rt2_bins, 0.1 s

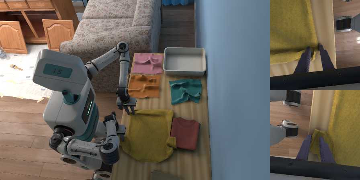R 290 -39 14, 8 0 -100, 100 1 8, 26. L 330 173 15, 9 0 -100, -100 0 -9, 28. Base. Camera 657 -701 1493, -18 58 -79, 98 14 -11

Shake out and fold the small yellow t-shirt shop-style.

0 128 128 127 127 128 128 221 129 128 128 129 128 128 218 128 128 128
